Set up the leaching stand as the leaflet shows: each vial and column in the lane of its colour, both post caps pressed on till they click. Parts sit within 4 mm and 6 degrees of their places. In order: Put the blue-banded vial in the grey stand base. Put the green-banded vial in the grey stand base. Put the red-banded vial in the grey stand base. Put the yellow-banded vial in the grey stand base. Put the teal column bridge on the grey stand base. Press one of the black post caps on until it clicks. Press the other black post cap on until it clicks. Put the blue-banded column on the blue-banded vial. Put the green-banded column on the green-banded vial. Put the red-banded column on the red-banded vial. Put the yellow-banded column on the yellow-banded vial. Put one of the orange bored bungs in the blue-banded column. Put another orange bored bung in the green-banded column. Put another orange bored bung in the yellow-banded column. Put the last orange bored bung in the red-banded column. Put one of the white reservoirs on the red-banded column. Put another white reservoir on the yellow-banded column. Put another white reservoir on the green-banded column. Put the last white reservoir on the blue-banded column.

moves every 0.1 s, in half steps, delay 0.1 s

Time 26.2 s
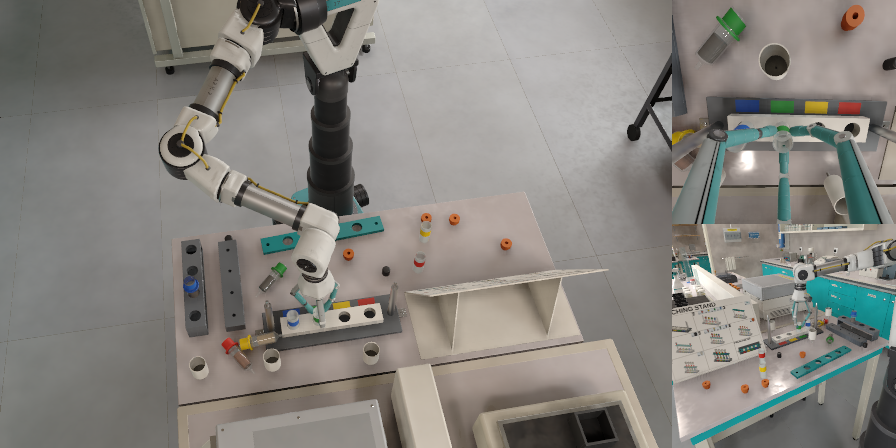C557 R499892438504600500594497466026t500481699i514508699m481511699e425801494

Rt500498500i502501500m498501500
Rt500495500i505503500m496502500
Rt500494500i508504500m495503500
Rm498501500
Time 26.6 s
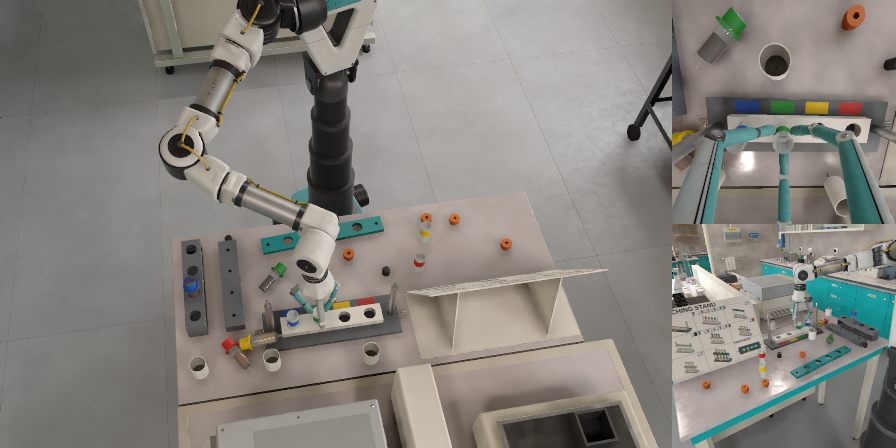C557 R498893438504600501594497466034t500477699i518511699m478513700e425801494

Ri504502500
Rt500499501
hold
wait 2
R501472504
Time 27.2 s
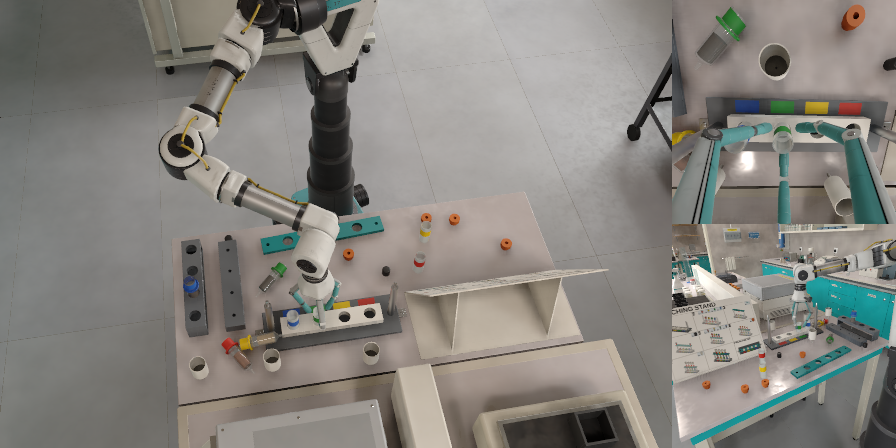C557 R498893438504600501594497466041t500473700i523513699m477514700e425801494

R504444505t500498500i502501501m498501500
R511408509
R526388518i502501500m499501500e499460490
R554396535e514464485
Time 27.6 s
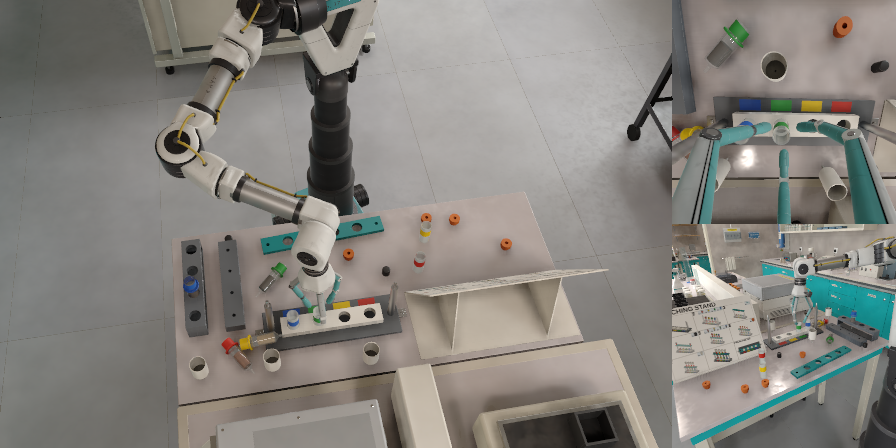C557 R500881439504600500594496466045t500471700i525514700m475515700e423797493

R585418553e533474480
R608444568
R620462576501500502500
R625470578500500503500
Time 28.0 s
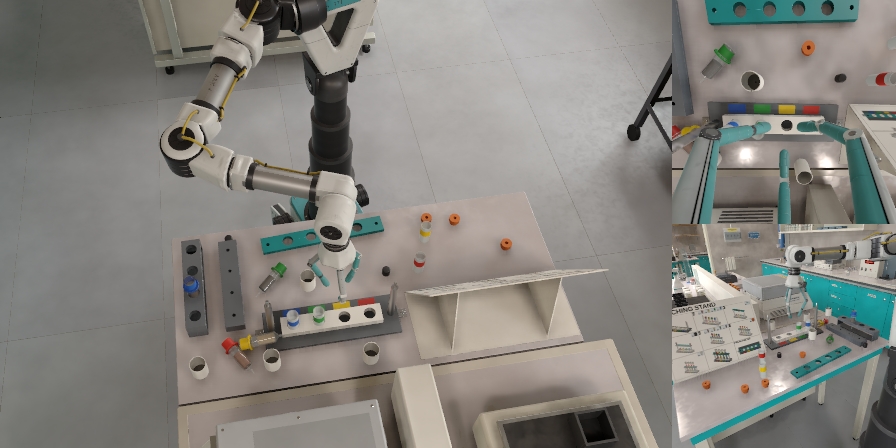C557 R515870448504600500594497466045t500471700i525515699m475515700e431794490

R626474579500500503500
R626476579500500503500
R626476579e600498478
R626476579
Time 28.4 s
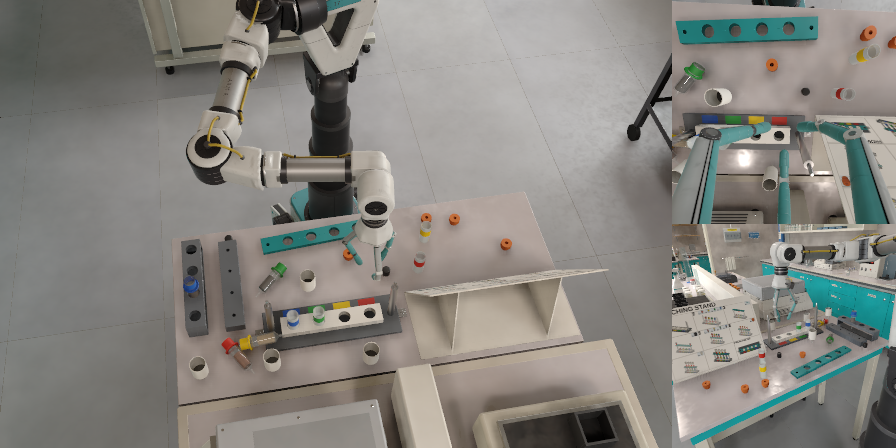C557 R536866461502600500594498466045t500471700i525515699m475515700e446795485

R624478580500500503500
R624490580
R620508576
R597548561
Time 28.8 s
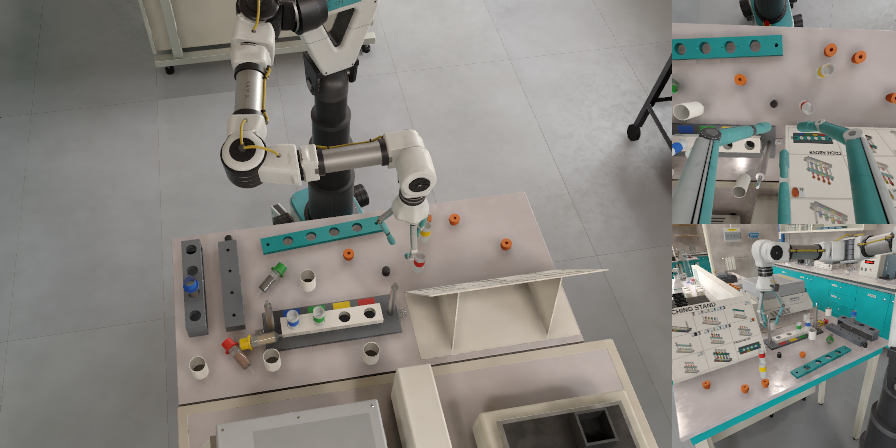C557 R556865473500600500594500466045t500471700i525515699m475515700e465796484

R570584545
R539600527
R517594514e516544513
R505564506
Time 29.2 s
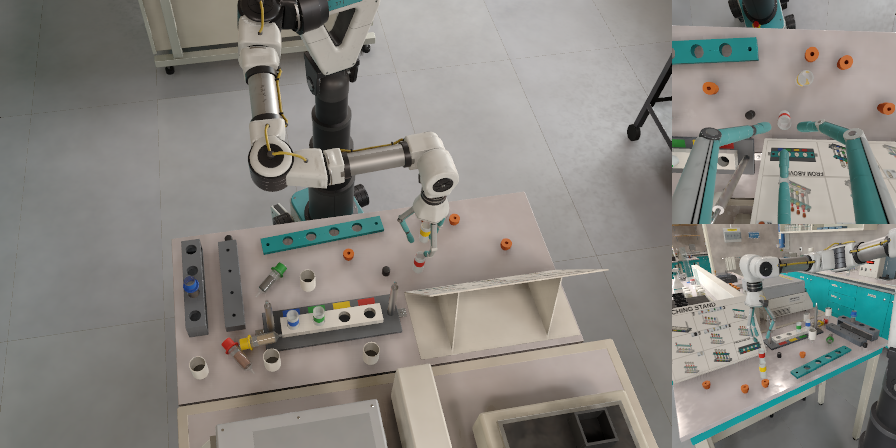C557 R565879479500600501594500466045t500471700i525515699m475515700e474804486

R501534504
hold
hold
hold
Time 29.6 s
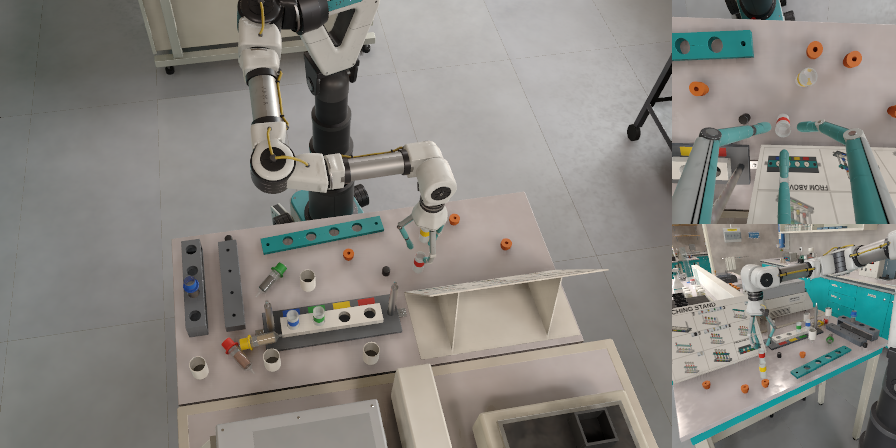C557 R566884479501600500594500466045t500471700i525515699m475515700e474805487

hold
R500512503
R500528503
R500542503
R501546504
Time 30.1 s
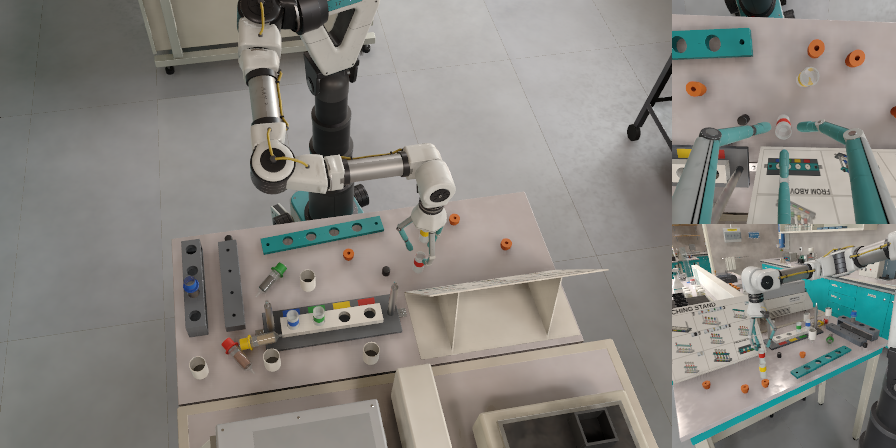C557 R565888479501600500594500466045t500471700i525515699m475515700e474807487

R501544504498500501500
R500538503
R500524503
hold
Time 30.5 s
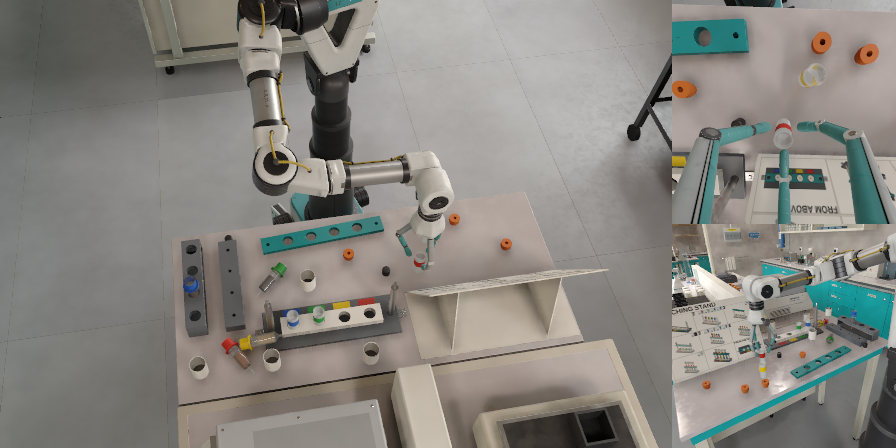C557 R565894479500600500594500466045t500471700i525515699m475515700e475811488

hold
Rt500504500i498499500m502498500
Rt500506500i496498500m504497500
Rt500506500m504497500
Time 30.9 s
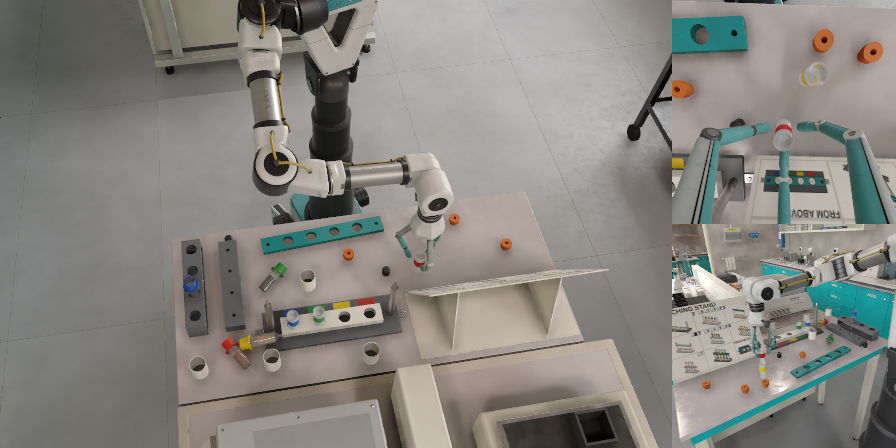C557 R565895479500600500594500466040t500474700i524514699m477513700e475811489

Rt500506500i496498500m505498500
Rt500506500i496498500m505498500
Rt500506500i496498500m504498500
Rt500506500i496498500m504497500
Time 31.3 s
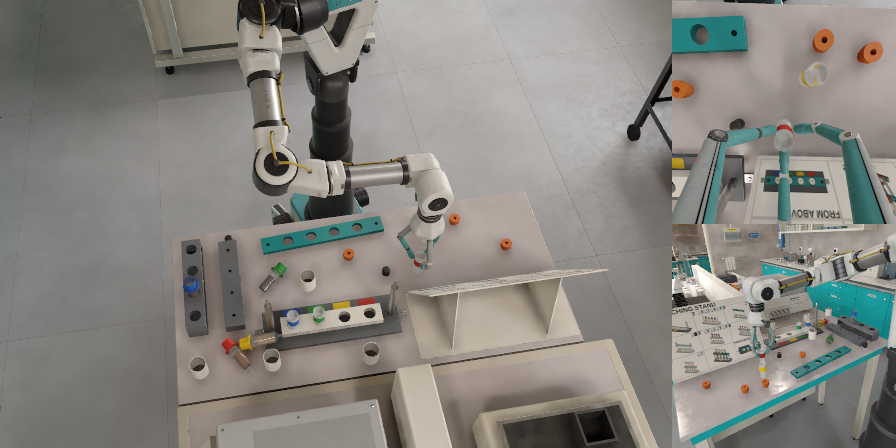C557 R565895479500600500594500466028t500482700i519511699m482511700e475811489

Rt500501500i496498501m500499500
Ri496497500
Rt500505498i497498499m505497498
Rt500511497i493496497m511493497
